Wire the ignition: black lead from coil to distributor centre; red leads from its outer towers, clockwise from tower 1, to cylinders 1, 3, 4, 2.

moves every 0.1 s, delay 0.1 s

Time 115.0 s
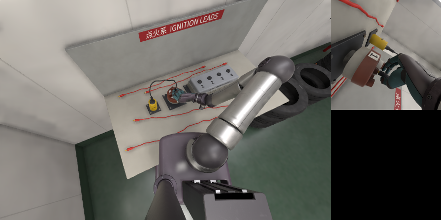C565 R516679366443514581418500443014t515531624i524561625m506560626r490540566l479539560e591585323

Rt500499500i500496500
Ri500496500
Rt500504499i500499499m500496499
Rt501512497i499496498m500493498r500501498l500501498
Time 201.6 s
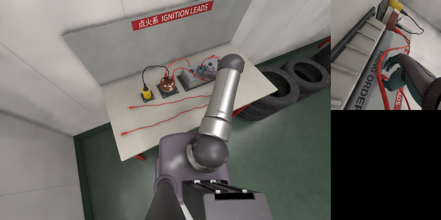C565 R568680416480516597402490481030t514524624i524569625m507569625r490541561l478539555e566598342

R510471449495499494500r500501503l500500502
R509460454491499491500r500500502l500500502
R507447464486499490500r500500502l501500502
R505437473481499490500
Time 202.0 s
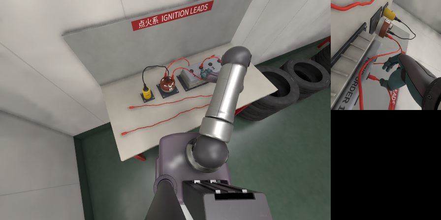C565 R571672402480522595402495481028t515525624i524568625m507568625r490540565l478539558e562583338

R502431482479499492500l500500502
R502430488478499493500l500500501
R501440493481500495500
R501454496485500497500
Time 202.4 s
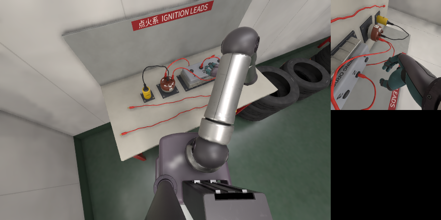C565 R572653396482543588402500480028t515525624i524568625m507568625r490540566l478539560e552563330

R500472497
R500485498
hold
hold
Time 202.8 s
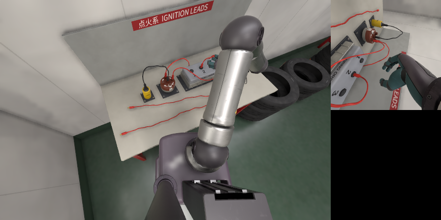C565 R572644395483552583402500481028t515525624i524568625m507568625r490540566l478539560e549558327

hold
hold
B499497500
B495488500
B489475500
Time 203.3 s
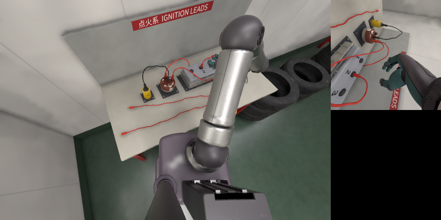C565 R573644395483553583402500480028t515525624i524568625m507568625r490540566l478539560e551558326

R503499498500500500500 B484461500
B480450500
B477444500
R501500500 B475441500
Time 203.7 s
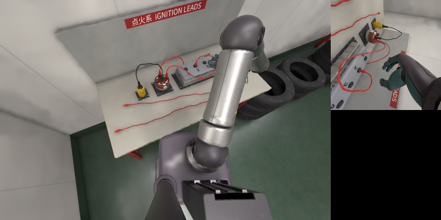C565 R573644395483553583402500481028t515525624i524568625m507568625r490540566l478539560e553558325

B475442500
B477445500
B480453500
B485463500
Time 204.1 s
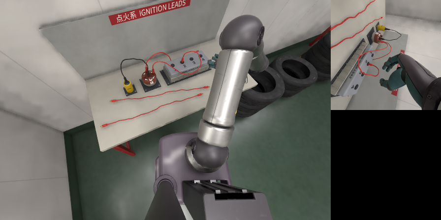C565 R572644395483553583402500480028t515525624i524568625m507568625r490540566l478539560e551558326

B490476500
B496489500
hold
hold
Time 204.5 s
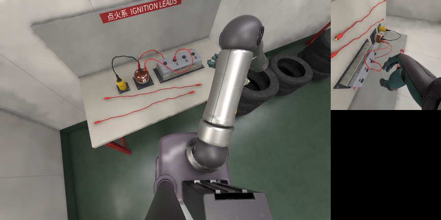C565 R572644396483553583402500480028t515525624i524568625m507568625r490540566l478539560e547558327

hold
hold
hold
hold
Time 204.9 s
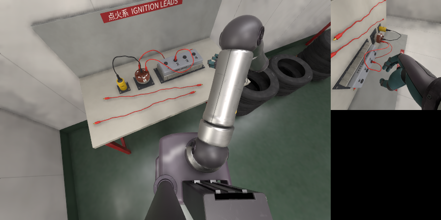C565 R572644395483553583402500480028t515525624i524568625m507568625r490540566l478539560e549558326

hold
hold
R494500497499502500500
R486500495497504500500
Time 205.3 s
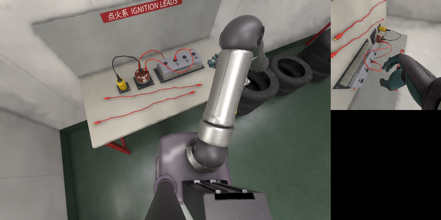C565 R572644395484553583402500481028t515525624i524568625m507568625r490540566l478539560e549558326

R471500492494508499500
R456501489491512499500
R441502486488516499500
R430503483486519499500
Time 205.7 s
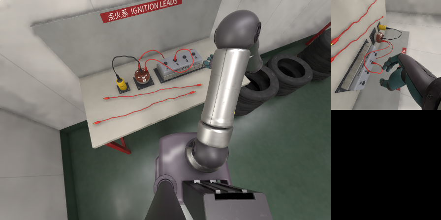C565 R562645393492559580400499491028t515525624i524568625m507568625r490540566l478539560e540552321

R424504481485521500500
R422504480484522501500
R421505479483522502500
R421505479483522503500
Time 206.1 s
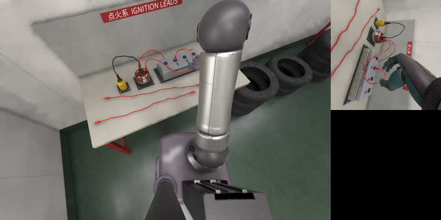C565 R540647388509571570401500513028t515525624i524568625m507568625r490540566l478539560e525541307

R421506480484522504500
R422507480484522505500e474487460
R423507481485522506500
R423508482485522506500
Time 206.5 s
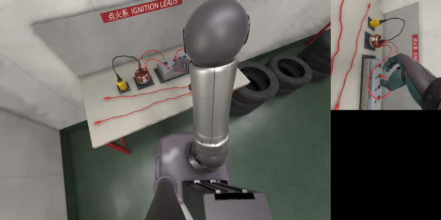C565 R516649382520582553407499536028t515525624i524568625m507568625r490540566l478539560e517536294

R423508482485522507500
R423509482486523508500
R423509483486523509500
R423510483487522510500
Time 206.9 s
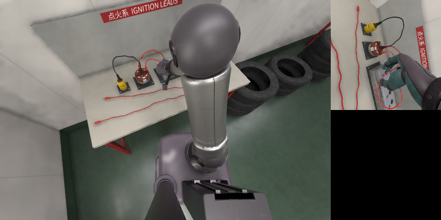C565 R493652376523591535418500557028t515525624i524568625m507568625r490540566l478539560e512536290

R424512484488522511500
R424513485488522512500
R424515485489522512500
R425517486489522513500
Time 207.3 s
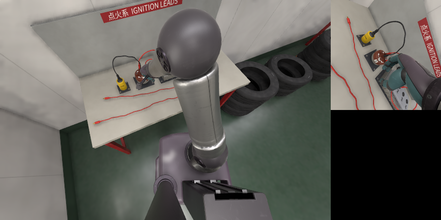C565 R470657371519597518433500574028t515525624i524568625m507568625r490540566l478539560e507539292

R426519487490522513500
R427521489491522514500e456526505
R427524491492522515500e452530503
R429527493493522515500e451534502
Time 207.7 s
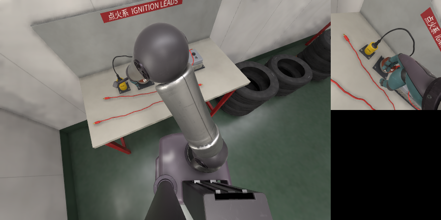C565 R447663367508600504452500588028t515525624i524568625m507568625r490540566l478539560e494546294

R430530496494522515500
R431532498495521515500
R432535500496518513500
R433537502497515511500
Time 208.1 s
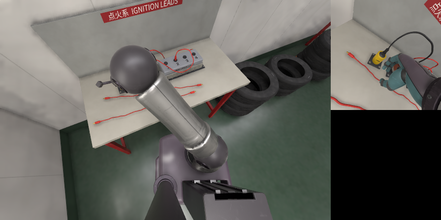C565 R425673366493600498472500596028t515525624i524568625m507568625r490540566l478539560e479558294

R434540504498511508500
R435541506499508506500
R440540506
R447536506
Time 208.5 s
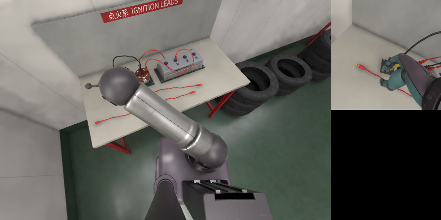C565 R405685368486599497482501598028t515525624i524568625m507568625r490540566l478539560e468575296

R459528505
R471520503
R483511502
hold
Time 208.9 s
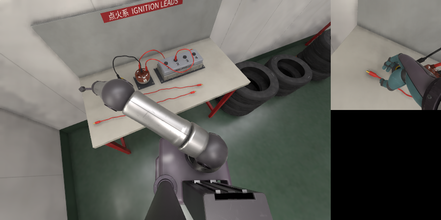C565 R394693370485599497483501599028t515525624i524568625m507568625r490540566l478539560e463588299

hold
R500500499
hold
hold
